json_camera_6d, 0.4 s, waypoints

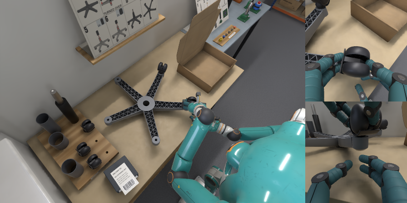R 237 81 1024, -86 -42 29, 51 -73 46, 13, tips 0 -16 146, 12 14 146, -12 14 146. L 214 8 971, -4 -24 97, 100 1 4, 42, tips 0 28 143, 12 -32 147, -12 -31 146. Base. Camera 943, 6 -51 -86
{"right": {"position": [0.237, 0.081, 1.024], "rotation": [-0.016, -0.540, -0.842, 0.507, -0.730, 0.458], "gripper": 0.013, "thumb": [0.000, -0.016, 0.146], "index": [0.012, 0.014, 0.146], "middle": [-0.012, 0.014, 0.146]}, "left": {"position": [0.214, 0.008, 0.971], "rotation": [0.017, -0.972, -0.235, 0.999, 0.008, 0.038], "gripper": 0.042, "thumb": [0.000, 0.028, 0.143], "index": [0.012, -0.032, 0.147], "middle": [-0.012, -0.031, 0.146]}, "base": [0.000, 0.000, 0.000]}

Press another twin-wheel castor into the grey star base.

{"right": {"position": [0.226, 0.078, 1.010], "rotation": [-0.011, -0.539, -0.842, 0.506, -0.729, 0.460], "gripper": 0.013, "thumb": [0.000, -0.016, 0.146], "index": [0.012, 0.014, 0.147], "middle": [-0.012, 0.014, 0.147]}, "left": {"position": [0.193, 0.002, 0.968], "rotation": [0.022, -0.971, -0.237, 0.999, 0.013, 0.040], "gripper": 0.027, "thumb": [0.000, -0.006, 0.129], "index": [0.012, -0.001, 0.136], "middle": [-0.012, -0.001, 0.136]}, "base": [0.000, 0.000, 0.001]}
